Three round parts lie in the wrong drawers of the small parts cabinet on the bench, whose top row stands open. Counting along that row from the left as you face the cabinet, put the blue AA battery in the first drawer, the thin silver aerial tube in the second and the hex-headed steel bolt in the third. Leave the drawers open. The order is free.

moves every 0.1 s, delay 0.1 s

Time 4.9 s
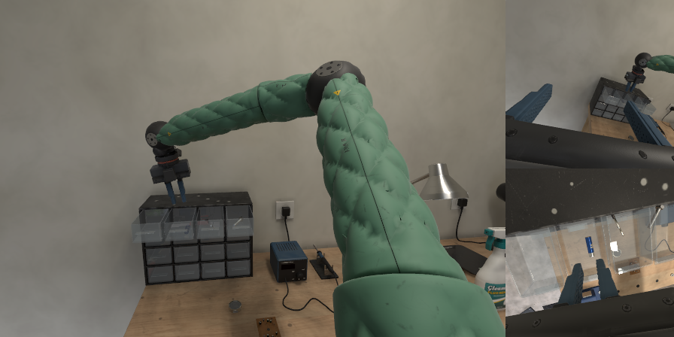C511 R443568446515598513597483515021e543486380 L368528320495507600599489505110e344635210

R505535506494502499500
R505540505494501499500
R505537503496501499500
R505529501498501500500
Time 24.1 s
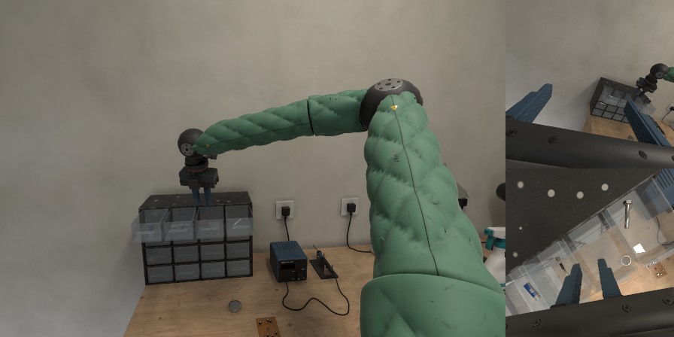C511 R464570449504595532597504476025e573495379 L368528321495507600599489505110e343635210

R545499513501512501500
R539500512501511501500
R528499509500508500500
R517499505500505500500
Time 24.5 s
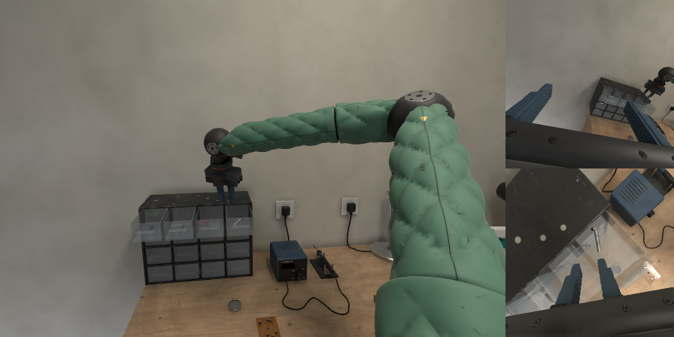C511 R483570455507594532591506460025e586501377 L368527320496507600599489505110e343634210

R507499501 L499500498
hold
hold
hold
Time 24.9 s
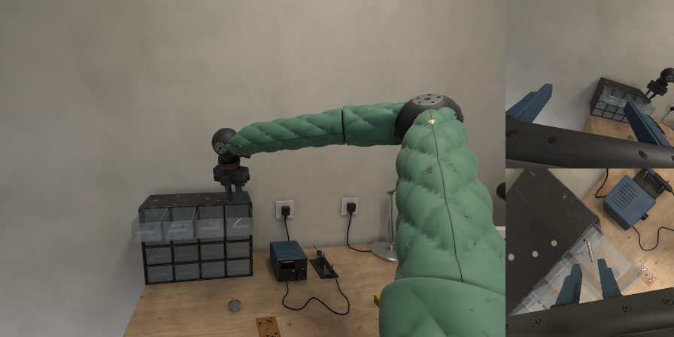C511 R487570457509595531589506456025e589502376 L368528321496507600599489505110e343634210

R501504500
R502510502
R502519505500499500500
R502526508501498500500 L500500499
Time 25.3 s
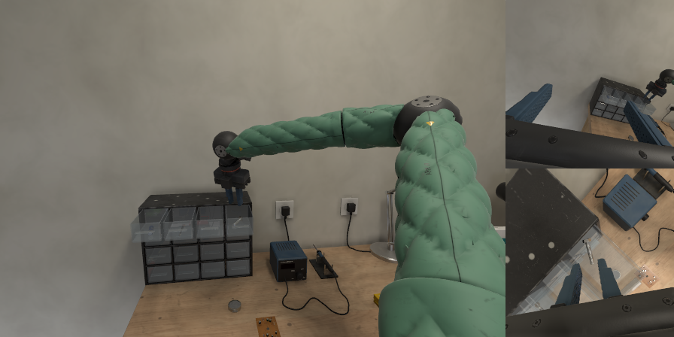C511 R488574458509595531590506456025e589503377 L368528320495507600599489505110e343634210

R503531510501498500500
R503532510500498500500
R503525507500498500500
R502516504
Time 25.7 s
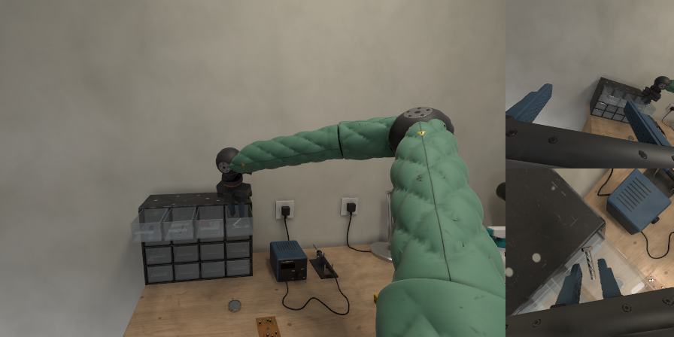C511 R489587463508594532591506459025e589509380 L368528321495507600599489505110e343634210

R501510502
R501507501
hold
hold
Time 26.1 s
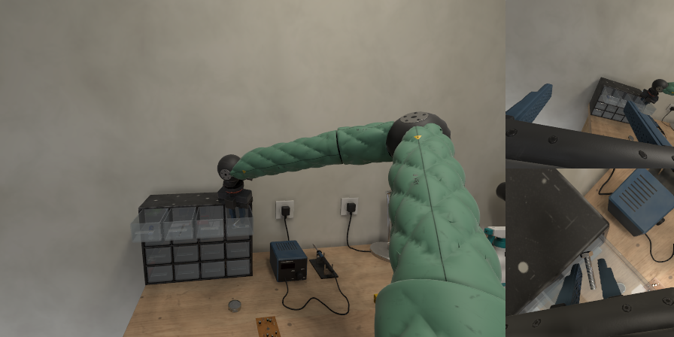C511 R489592464508594532591506459025e589511382 L368528320495507600599489505110e343634210

R500499499
hold
R500499498500500500474
hold
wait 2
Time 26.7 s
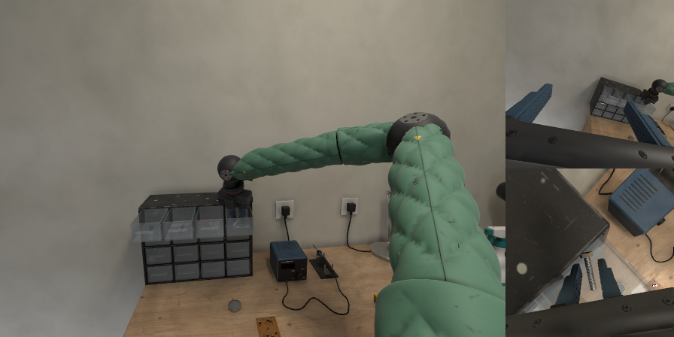C511 R489592464508594532591506459020e589511382 L368528321495507600599489505110e343634210

hold
hold
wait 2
R501494495
R501486491
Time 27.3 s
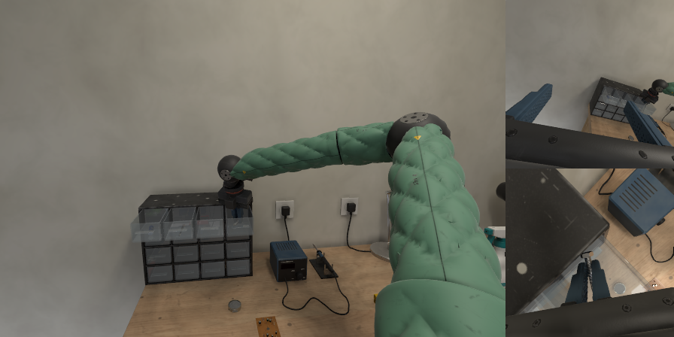C511 R489592464508594532591506459008e589511382 L368528321495507600599489505110e343634210

R502472487e510500495
R501461485500500499500e509495493
R496453488
R488452491499500498500
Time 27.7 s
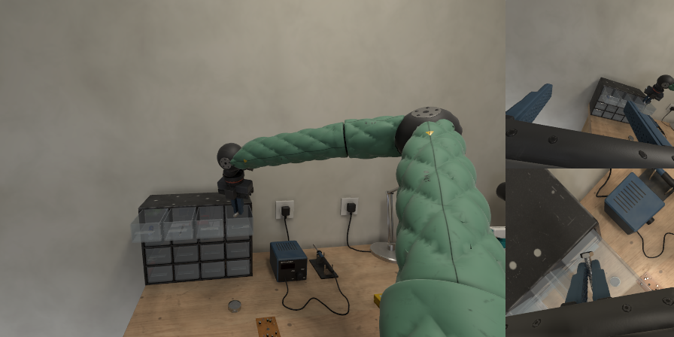C511 R490579459508594532591506459008e591509379 L368528320495507600599489505110e343635210

R472465490
R458484488499500498500
R455505488499500497500
R460522489 L500500498
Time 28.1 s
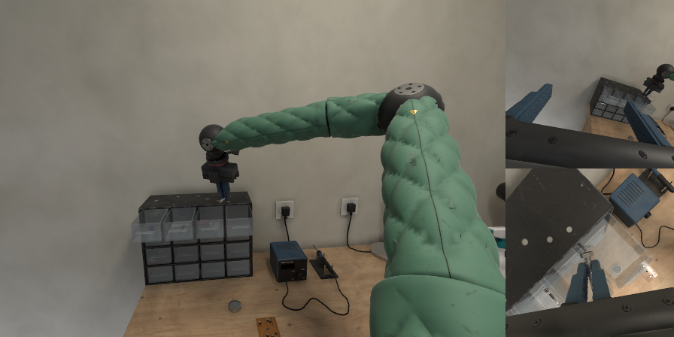C510 R476568456511595531591502459008e580497378 L368528321495507600599489505110e343635210

R476537492500500499500
R492544496
R501539498e500520513 L501499498
R501528498500500500500e502518511 L501499498
